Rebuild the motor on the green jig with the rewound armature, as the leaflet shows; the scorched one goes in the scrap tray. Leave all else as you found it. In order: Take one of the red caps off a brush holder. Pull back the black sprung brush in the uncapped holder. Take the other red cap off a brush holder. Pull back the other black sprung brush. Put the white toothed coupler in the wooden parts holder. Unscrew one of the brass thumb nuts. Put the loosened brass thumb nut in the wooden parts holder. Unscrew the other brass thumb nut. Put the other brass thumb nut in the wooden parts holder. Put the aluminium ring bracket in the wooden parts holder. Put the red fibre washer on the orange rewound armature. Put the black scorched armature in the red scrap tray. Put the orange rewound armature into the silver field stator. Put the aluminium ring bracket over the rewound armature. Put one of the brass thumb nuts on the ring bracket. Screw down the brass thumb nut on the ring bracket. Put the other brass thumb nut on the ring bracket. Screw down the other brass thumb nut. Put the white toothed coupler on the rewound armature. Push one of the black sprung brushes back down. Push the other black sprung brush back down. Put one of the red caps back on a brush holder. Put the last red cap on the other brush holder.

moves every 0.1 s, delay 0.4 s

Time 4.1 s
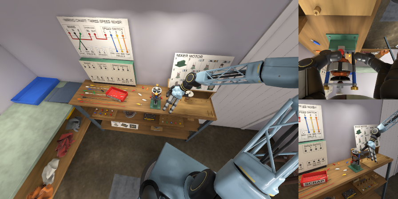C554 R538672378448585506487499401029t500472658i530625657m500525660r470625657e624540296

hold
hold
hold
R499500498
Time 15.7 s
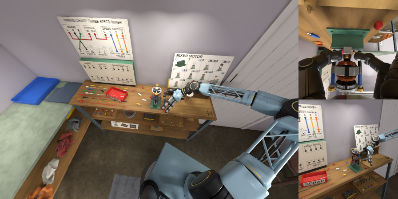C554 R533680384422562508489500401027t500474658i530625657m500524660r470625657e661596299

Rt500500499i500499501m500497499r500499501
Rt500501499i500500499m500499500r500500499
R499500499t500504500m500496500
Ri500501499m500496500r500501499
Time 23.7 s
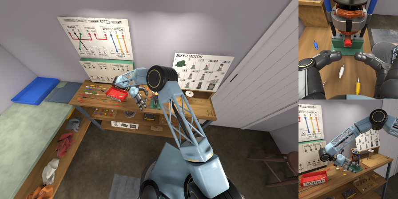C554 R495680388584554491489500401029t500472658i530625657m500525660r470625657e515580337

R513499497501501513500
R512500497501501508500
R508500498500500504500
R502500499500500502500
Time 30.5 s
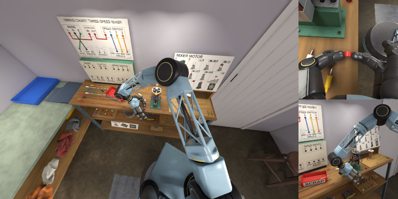C554 R490699369564577493489500401014t500479658i530595676m500516660r470595676e525571337

Rt500499500m500500499
Rt500498500m500501499
Rt500494500i500502499m500505499r500502499
Rt500493500i500514492m500507500r500514492
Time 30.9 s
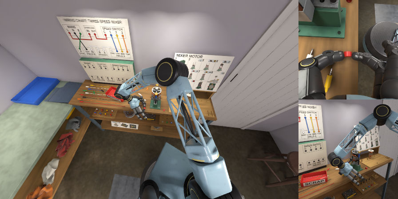C554 R490699369564577493489500401017t500478658i530595676m500518660r470595676e525571337

Rt500493500i500520489r500520489
Ri500518489m500502500r500518489
Ri500513491r500513491
Rt500500501i500511492r500511492
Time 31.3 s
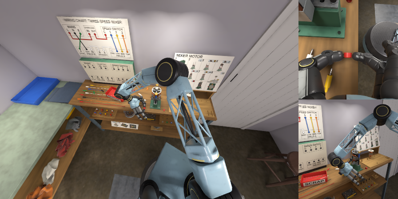C554 R490699369564577493489500401023t500475658i530596675m500521659r470596675e525572337

R500497499t500502500i500508494r500508494
R500490499t500503500
R500481501t500503500i500501499r500501499
R501474504
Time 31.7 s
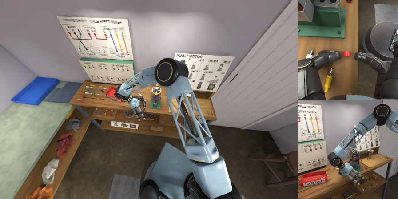C554 R490699369564577493489500401032t500470657i530618662m500525660r470618662e525572337

R502473514499500494500
R504476528498500483500i500501499r500501499
R504482534497500478500
R504486532498500480500
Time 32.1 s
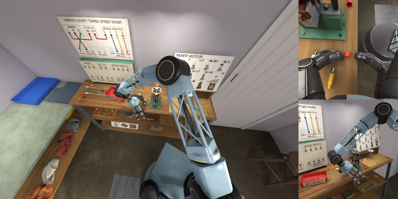C554 R490694369564577493490500401029t500473657i530624658m500525660r470624658e526569335

R507488525499500487500e475523500
R508491518500500493500e484509497
R506494510
R503498504
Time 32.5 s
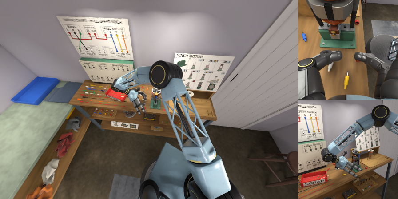C554 R492683381579561491489499401028t500473658i530625657m500525660r470625657e519573335

hold
hold
R510501498t500501500m500499500
R519501498t500505500m500495500
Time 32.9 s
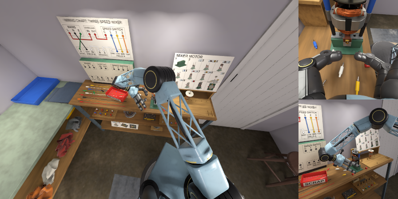C554 R494680388583554490488499401028t500473658i530625657m500525660r470625657e512578334

R519501497
R511501498t500504500m500496500
R504500498t500503500m500496500
Rt500503500m500496500
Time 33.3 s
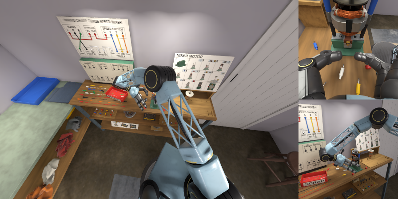C554 R497680388584554491489500401027t500474658i530625657m500524660r470625657e513577334

Rt500503500m500496501
R500501499t500504500
Rt500501499i500499501m500498499r500499501
Rt500500499i500500499m500499500r500500499
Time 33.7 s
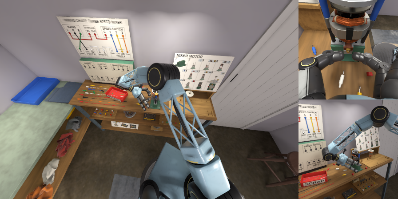C554 R501680388584554491489500401017t500478658i530625657m500518660r470625657e516575334

Ri500500499m500499499r500500499
R501501499t500502499i500498502m500495498r500498502
Rt500501500i500501500m500500501r500501500
Rt500501500m500499500
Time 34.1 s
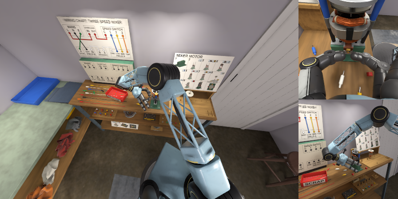C554 R501680388584554491489500401011t500481658i530625657m500515660r470625657e516575334

Rt500501501m500502501
hold
R499500498t500503500m500497500
Rt500505500m500495500
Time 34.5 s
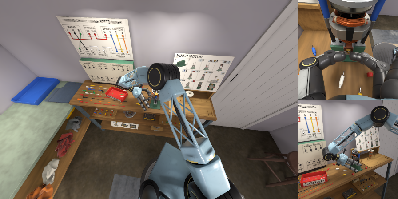C554 R502680388584554491489500401008t500482657i530625657m500513660r470625657e516575335

R499499499t500505500
Rt500504500m500495500
Rt500500499m500499499
Rt500501498i500498502m500497497r500498502
R498501498t500502498i500493506m500495497r500493506
R496501499i500491508m500496498r500491508
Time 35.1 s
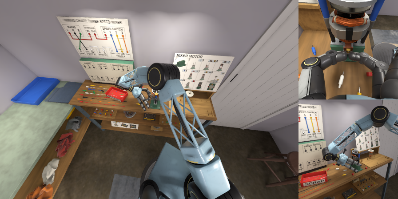C554 R502680388584554491489500401002t500485658i530625657m500511660r470625657e516575335

R494500499t500504498i500491507m500495498r500491507
R493500500i500492506r500492506
R494500500i500493505r500493505
hold
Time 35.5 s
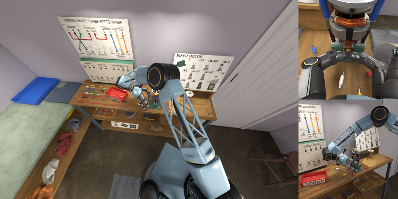C554 R501680388584554491489500401000t500486658i530622659m500509659r470622659e516575334

Rm500495497
hold
hold
Rt500502499i500501499m500497499r500501499
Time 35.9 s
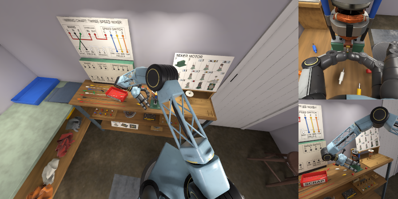C554 R499680388584554490489500401000t500486658i530609670m500508659r470609670e514576334

Rt500501500i500501500m500500501r500501500
Rt500499500i500501499m500501500r500501499
hold
Rt500496500i500508495m500505500r500508495
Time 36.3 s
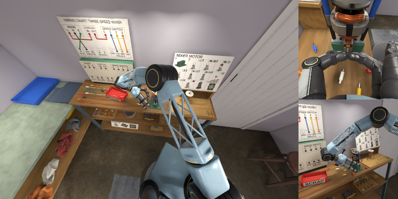C554 R499680388584554490489500401000t500486658i530606671m500508659r470606671e514576334

Rt500493500i500513491m500508500r500513491
Rt500491500i500513491m500511500r500513491
Rt500489500i500509493m500512500r500509493
Rt500490501i500506495m500510501r500506495
